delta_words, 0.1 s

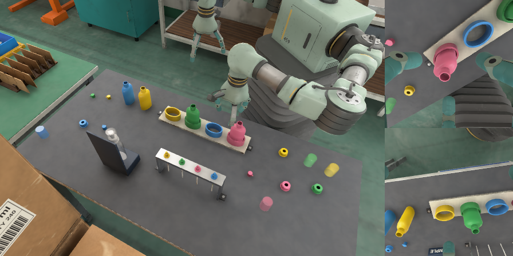R 55 601 892, 0 100 0, 42 0 -91, 142, tips 0 -82 147, 71 41 147, -71 41 147. L 145 657 586, 0 100 0, -84 -1 55, 71, tips 0 44 146, 38 -22 146, -38 -22 146. Base. Camera 861, 1 79 62, 100 -1 0

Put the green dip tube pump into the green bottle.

R left 3 down 2 away 3 tipaway 0 L left 3 down 1 away 3 tipaway 0 open 1t500500500i500500500m499500500 B515470534
